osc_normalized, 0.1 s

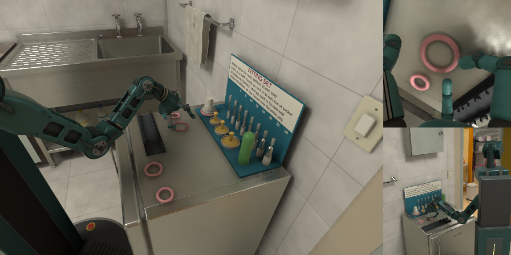R 352 460 24, 17 13 -98, -76 -61 -21, 79, tips 0 -86 152, 24 14 136, -25 14 137. Base. Camera 600 -256 588, -19 77 -61, 97 25 2

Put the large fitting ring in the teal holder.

[0.000, -0.004, -0.044, 0.000, 0.000, 0.000, -0.06, 0.000, 0.000, 0.000, 0.000, 0.000, 0.000, 0.000, 0.000, 0.000, 0.000, 0.000, 0.000]
